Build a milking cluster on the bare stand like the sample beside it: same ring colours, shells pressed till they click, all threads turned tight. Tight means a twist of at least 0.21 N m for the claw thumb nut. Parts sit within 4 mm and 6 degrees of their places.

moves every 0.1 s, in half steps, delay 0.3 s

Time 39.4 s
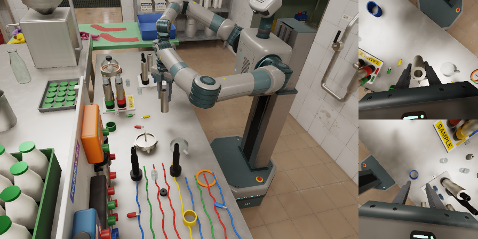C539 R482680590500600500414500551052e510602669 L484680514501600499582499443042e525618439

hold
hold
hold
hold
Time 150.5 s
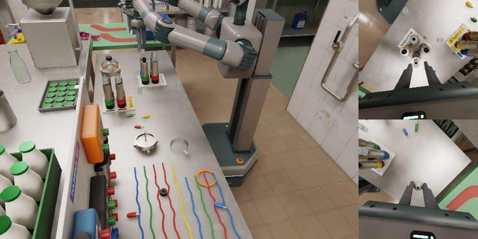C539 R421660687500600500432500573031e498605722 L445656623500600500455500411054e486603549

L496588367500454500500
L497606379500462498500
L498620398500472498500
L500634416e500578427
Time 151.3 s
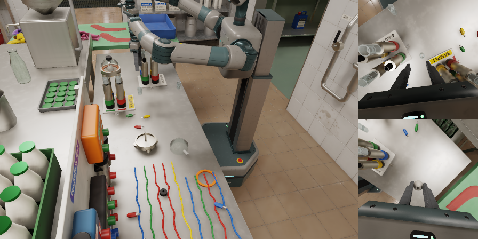C539 R421660686500600500432500573031e498605722 L443683587500600500489500401054e486618513

L504580493
L503558496
L503538496
L500520498
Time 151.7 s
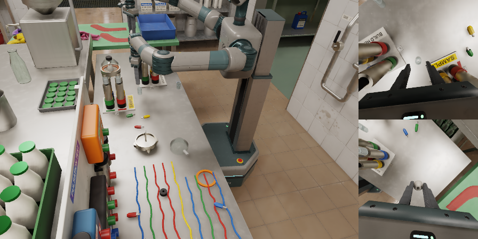C539 R421660686500600500432500573031e498605722 L443702583500600500489500401054e486629510

hold
L502502498
hold
hold
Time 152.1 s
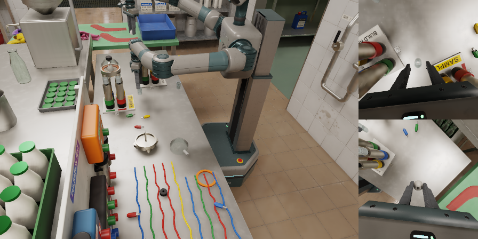C539 R421660686500600500432500573031e498605722 L442706583500600500489500401054e486632510

L502512498
L502528498e499514506
L502542500e498522508
L500546500e498522508
L500540500e498522508
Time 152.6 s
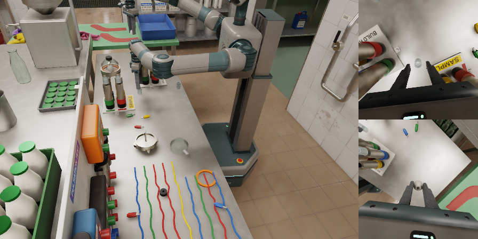C539 R421659686500600500432500573031e498605722 L443708583500600500489500401054e486633510

L500530498e498522508
L502516500
L502508498500500502470
hold
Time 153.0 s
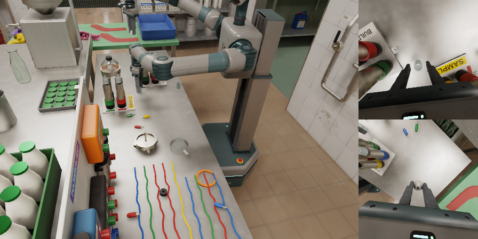C539 R421660687500600500432500573031e498605722 L442715583500600500489500401054e486636511

L502498498
hold
L502496498
L502482498
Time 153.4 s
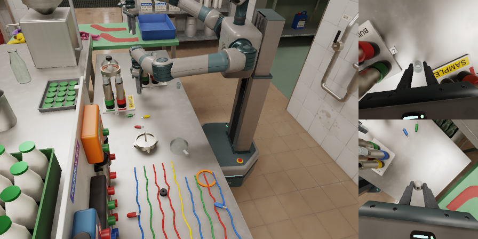C539 R421660686500600500432500573031e498605722 L442716583500600500489500401028e486637511

L502464498
L502432500
L504404503
L504374509e498432512
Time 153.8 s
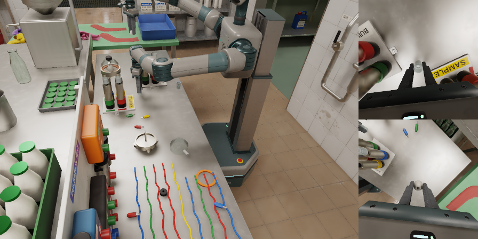C539 R421660686500600500432500573031e498605722 L442714583500600500489500401028e486636510

L505354517e498420520
L510344533e497414536
L515344548e499412549
L519358567e497420567
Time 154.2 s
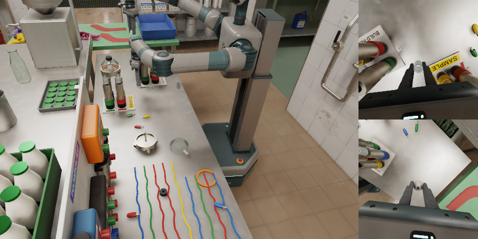C539 R421660686500600500432500573031e498605722 L443694585499600500489500401028e486626511

L521374580e497430579
L522394586e497440585
L521410588
L521428582
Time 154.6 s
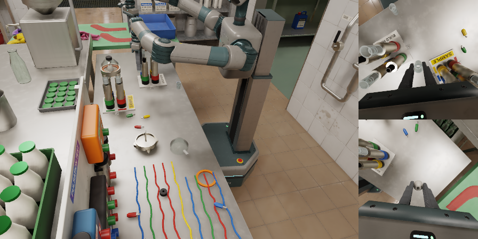C539 R421659687500600500432500573031e498605722 L445672596500600500489500401028e485613519

L520446573
L517476556
L513504539
L508522520
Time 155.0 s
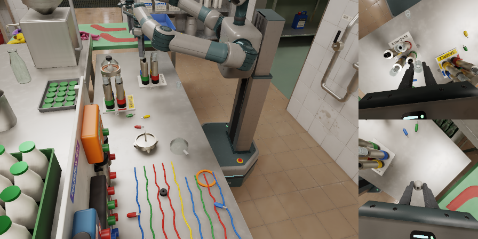C539 R421660687500600500432500573031e498605722 L448661608500600500489499401028e485605532

L504524509
L502516500
L502508498
hold
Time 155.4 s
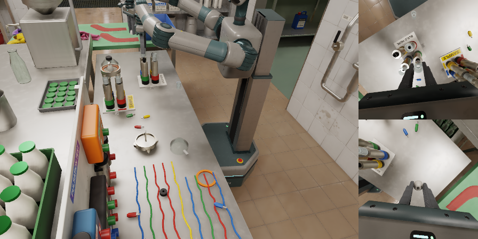C539 R421660686500600500432500573031e498605722 L449663613500600500489500401028e485606536

hold
L502498498
hold
L502502498
L505512497
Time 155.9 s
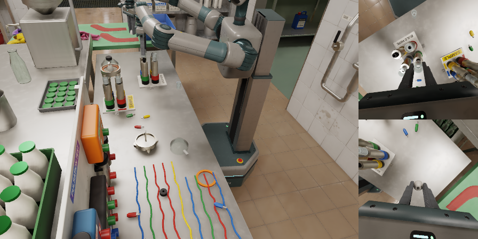C539 R421660686500600500432500573031e498605722 L449664613500600500489500401028e485607536

L505524497
L505534497
L502534498
L502528498
L502518498
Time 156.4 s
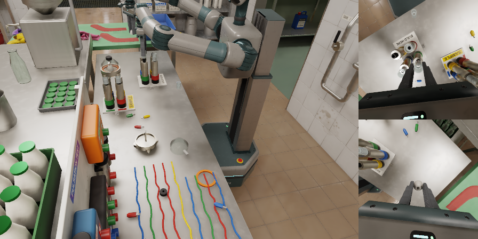C539 R421660686500600500432500573031e498605722 L449668613500600500489500401028e484609536

hold
hold
hold
hold
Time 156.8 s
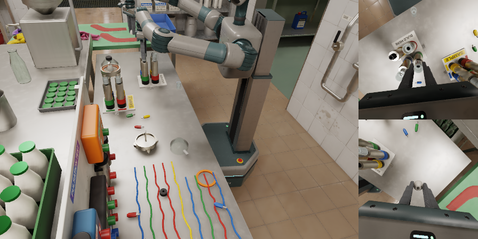C539 R421660686500600500432500573031e498605722 L449671613500600500489500401028e484611535

L502496498500500500512
L502494498e501496504
L502482498e503488507
L504466499e505478507
L513436496
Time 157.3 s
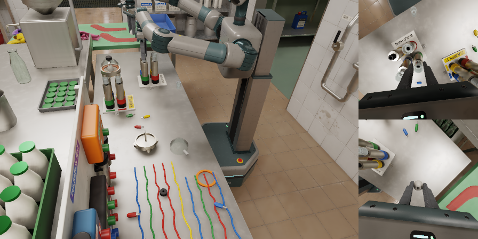C539 R421660686500600500432500573031e498605722 L449671613500600500489500401040e484611536

L527414495
L566424487500510500500
L608454481500522500514
L640496475500530500500e507492442
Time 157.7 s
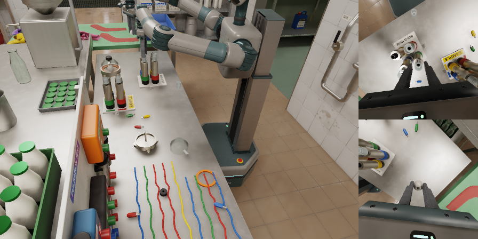C539 R421660687500600500432500573031e498605722 L451662613500600500489500401040e485606536

L654524474500532498500e503508442
L658546472500536498500e501516451
L658558474500540498500
L650576475500538498500
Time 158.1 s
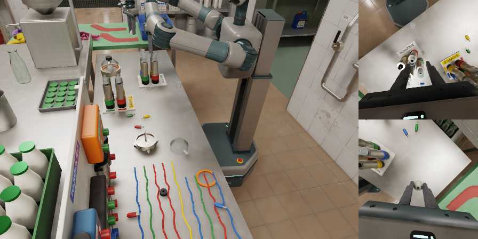C539 R421659686500600500432500573031e498605722 L472660610499600500474500403054e487603527

L639594477500534498500
L618616479
L595630482501512496500
L570634487
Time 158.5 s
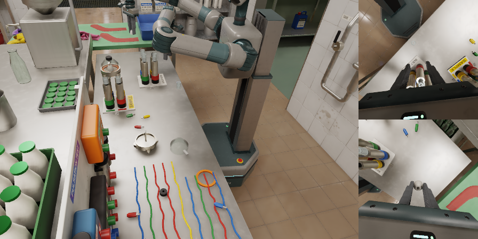C539 R421659687500600500432500573031e498605722 L492671606498600500457499410054e486607522

L547628491
L527612495
L515592497
L509568498
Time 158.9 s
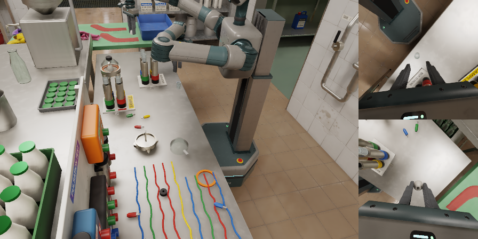C539 R421660686500600500432500573031e498605722 L505691604500600500452500412054e484620522

L504546499
L502526498
hold
hold
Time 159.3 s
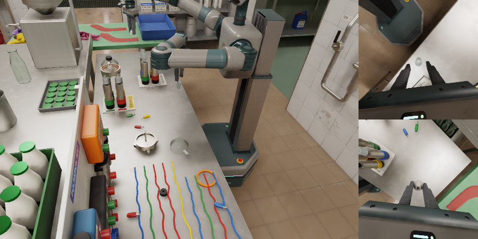C539 R421660686500600500432500573031e498605722 L506704604500600500452500412054e483629523

hold
hold
L500514498
L500528498
L500544498
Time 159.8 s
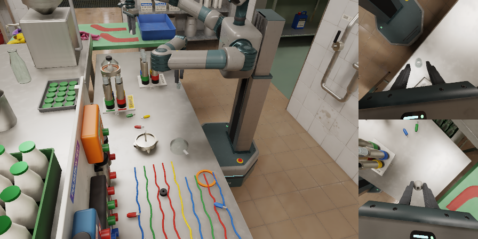C539 R421660686500600500432500573031e498605722 L506706604500600500452500412054e483631523

L500546498
L502542498
L502530498
L502518498
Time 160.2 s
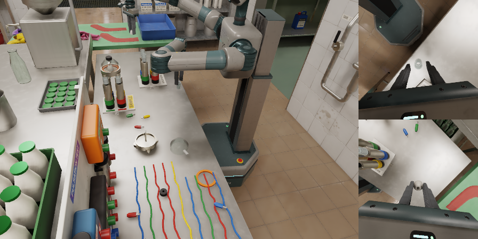C539 R421660686500600500432500573031e498605722 L506713604500600500453500412054e483635523

L502508498500500502471
hold
hold
hold
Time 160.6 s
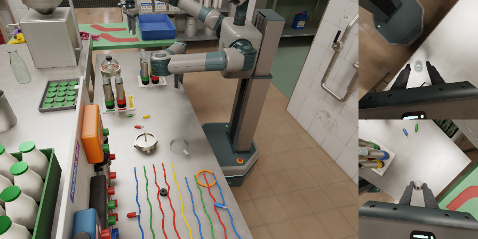C539 R421660686500600500432500573031e498605722 L506716604500600500453500412042e483638523

L500496498
L500482498500500500496
L500460498
Re495504495 L502424498e500444498
L502392500e501418494
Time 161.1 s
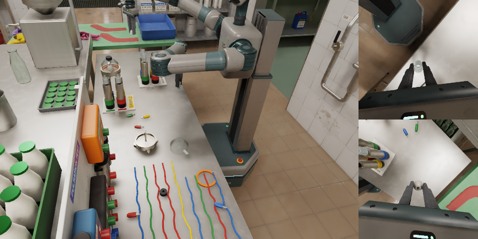C539 R421660686500600500432500573031e498605722 L506716604500600500452500412028e483637523

L497360504e505398497
L488342510
L469334520
L451340533
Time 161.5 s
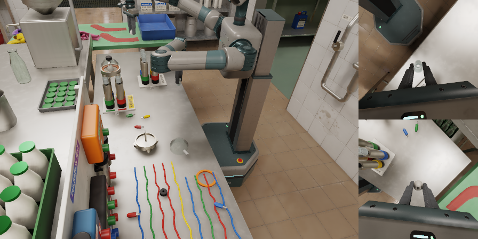C539 R421660686500600500432500573031e498605722 L506701604499600500452500412028e483626523

L425356550
L403378566
L387404577
L378426582
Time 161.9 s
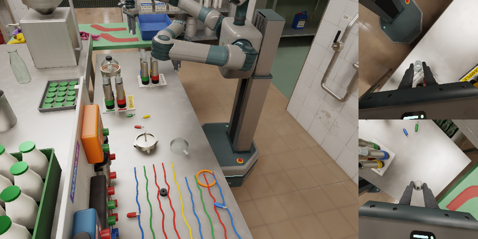C539 R421659686500600500432500573031e498605722 L498676609500600500453500412028e485610525

L378444580
L385456575
L399470566
L413484556
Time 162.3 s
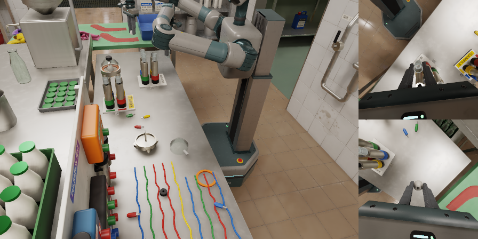C539 R421660687500600500432500573031e498605722 L482663620501600500452500412028e486604538

L435506542
L456526528
L475536513
L489532506
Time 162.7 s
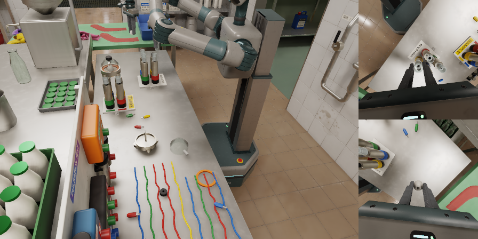C539 R421660687500600500432500573031e498605722 L465658632501600500452500412028e486604550

L498520502
hold
hold
hold
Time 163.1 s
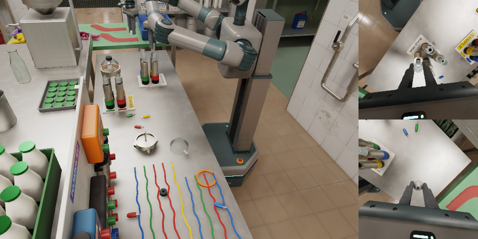C539 R421660686500600500432500573031e498605722 L462663634500600500452500412028e486607553

hold
L503508496e500502502
L503520496
L503530495
L503534496
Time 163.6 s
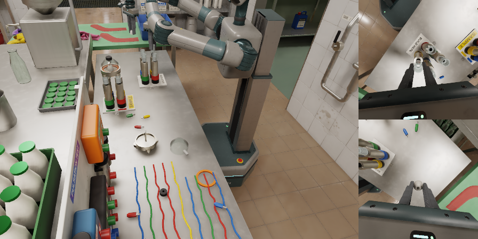C539 R421660686500600500432500573031e498605722 L462664634500600500452500412028e486607553

L502530498
L502524498
hold
hold
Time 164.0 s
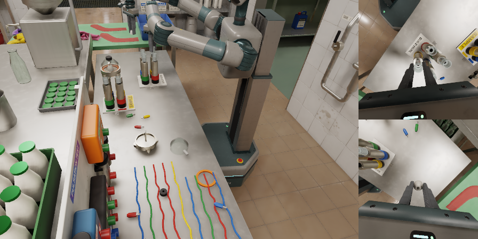C539 R421660686500600500432500573031e498605722 L462669633500600500452500412028e485610552

hold
hold
L502498498500500500512
L502494498
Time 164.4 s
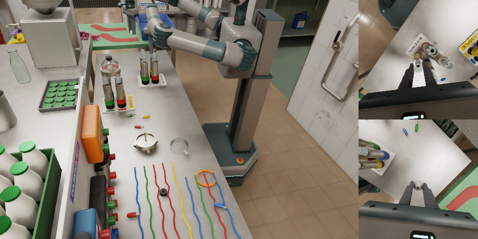C539 R421660686500600500432500573031e498605722 L462671633500600500452500412028e485611552

L502480498
L503462496
L504430493
L504402480
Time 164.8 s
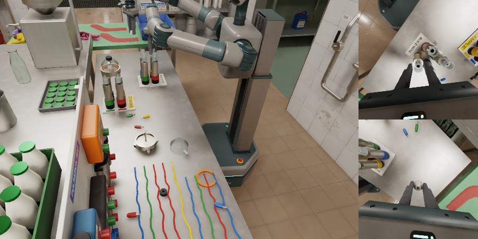C539 R421660686500600500432500573031e498605722 L462671633500600500452500412040e485611552

L503392444e512440460
L503404403500500500540
L505444364500500500540
L505486342500500500540
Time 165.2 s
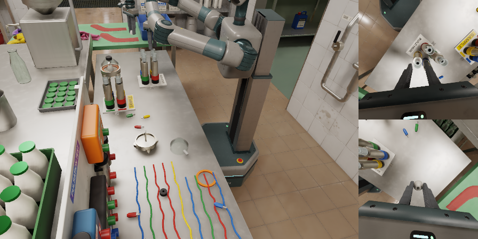C539 R421660687500600500432500573031e498605722 L462658631500600500453500412040e486604550

L505520332500500500540e505522342
L506536328500500498539e512532339
L508542328498498498500
L508544328
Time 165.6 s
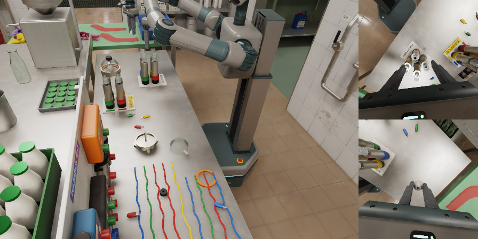C539 R421659686500600500432500573031e497605722 L462653605499600500453500412128e487601528

L508544328
L508544328
L506544328
L506544328e568540363
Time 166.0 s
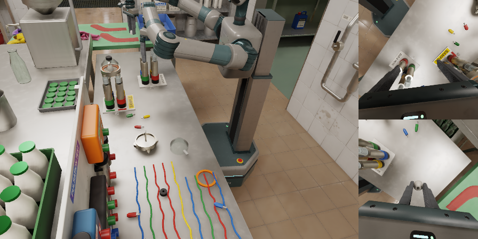C539 R421660686500600500432500573031e498605722 L462660578500600500453500412127e491607502

L505544330
L505544330500498500500
L507544330
L508544328
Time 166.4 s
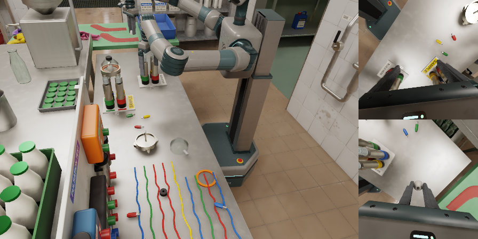C539 R421660686500600500432500573031e498605722 L463668551500600500453500412127e502614479

L508544328e593536402
L505542330
L505542330
L505544330498498500500
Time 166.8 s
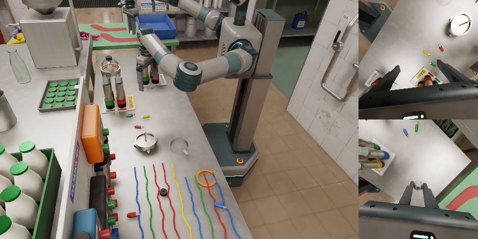C539 R421659686500600500432500573031e498605722 L464675523500600501454501411127e516621461

L505544330
L505544332e577522450
L505540342
L506536356
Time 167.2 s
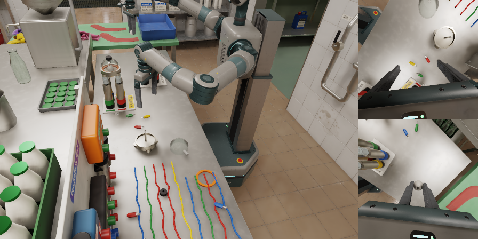C539 R421659686500600500432500573031e498605722 L464682496500600501454501411127e531626449

L506532379
L504524399
L502518427
L502510449
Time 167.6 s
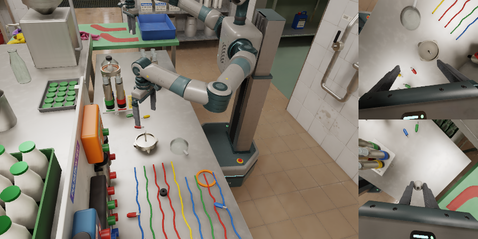C539 R421659686500600500432500573031e498605722 L464688476500600501455501411127e542629442

L502504472
hold
hold
hold
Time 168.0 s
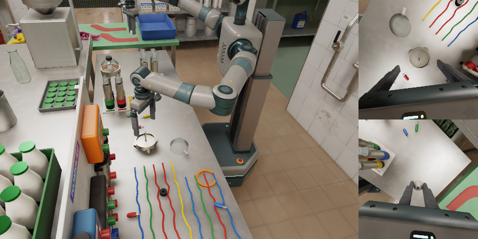C539 R421659686500600500432500573031e498605722 L464691465500600500455500411127e546630441

hold
hold
hold
L501498504
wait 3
L502498502
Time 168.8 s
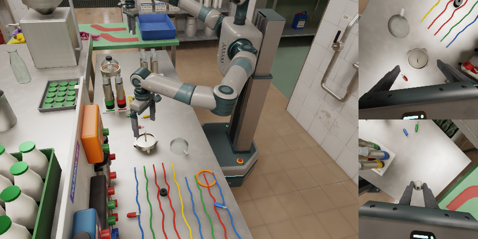C539 R421659686500600500432500573031e498605722 L464691465500600500455500411127e546630441

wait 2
L502512500
L502530500
L504558501500498500500
L504578501
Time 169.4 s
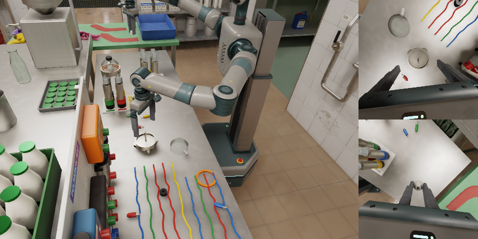C539 R421659686500600500432500573031e498605722 L464691466500600500455500411127e546631441

L502588500e493526503
L502586500
L502574502
L502560502
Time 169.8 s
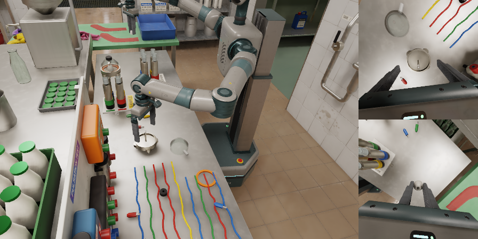C539 R421659686500600500432500573031e498605722 L464704465500600500455500410127e546634441

L502544500
L502530500
L502516500
L502506502500500502468
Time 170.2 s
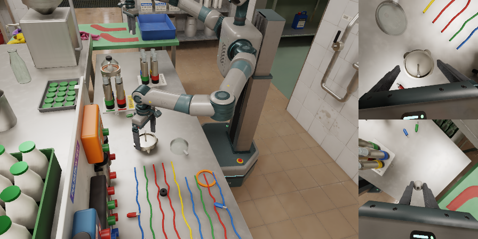C539 R421659686500600500432500573031e498605722 L464713466500600500455500410127e546638441

hold
L502498500500500500500
L502498500
L502496500
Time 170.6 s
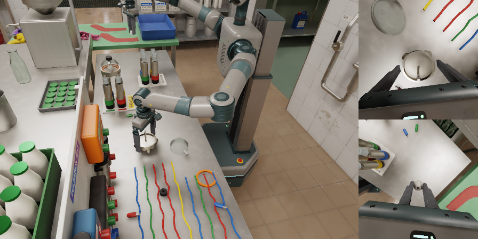C539 R421659686500600500432500573031e498605722 L464715466500600500455500410105e546638441

L502482500
L502462502
L500428510
L499402524
L498394561500508500500e474462509
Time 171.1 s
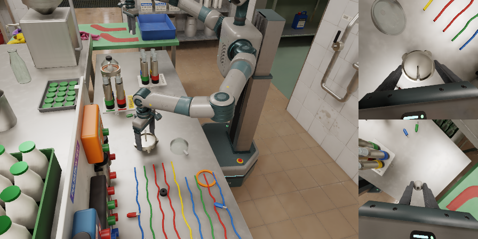C539 R421659686500600500432500573031e498605722 L464714465500600500455500410105e546638441

L496404601500518500500
L494418635500524500500
L494430654500526500500
L492436662500526500500
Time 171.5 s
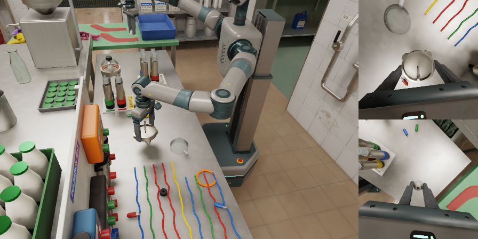C539 R421659686500600500432500573031e498605722 L464699473500600500453500412105e544633442

L494438662500526500500e411472556
L494438664500526500500e408468563
L494438664500526500500e404468573
L494438664500526500500e402464583
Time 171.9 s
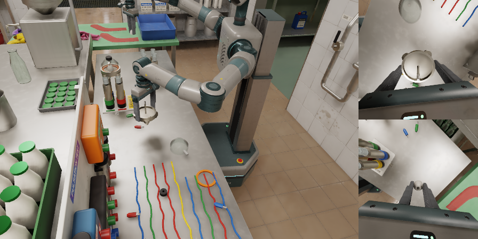C539 R421659686500600500432500573031e498605722 L462689498500600500440500420106e531629448

L494438664500526500500
L492436664502526500500
L494438664502526500500
L494438664502526500500
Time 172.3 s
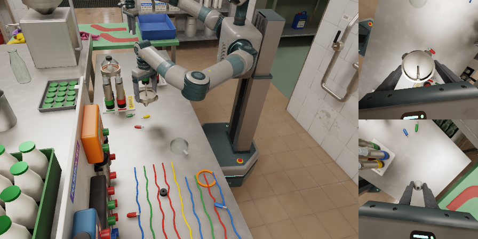C539 R421660686500600500432500573031e498605722 L461678527500600499428499430106e516623460

L494438664500526500500e416458624
L494438664500526500500e423454632
L492438662500526500500e430456637
L494440662502526500500e440458639
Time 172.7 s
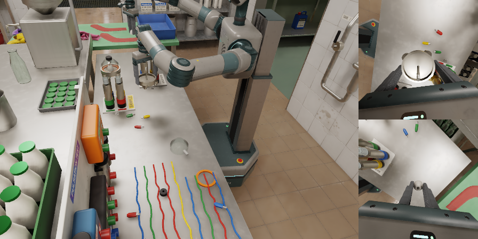C539 R421660686500600500432500573031e498605722 L459669553500600500419500441106e502618478

L494440662502526500500
L494440662502526502500
L494438662502528502500e470444653
L493438658502526502500e481436655
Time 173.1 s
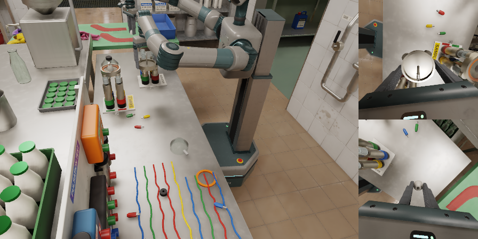C539 R421660686500600500432500573031e498605722 L458660579501600500411500454106e492610500

L494442652500526502500e492440651
L495450636502526500500e497460640
L495464617502526502500e500476622
L497488597502520500500
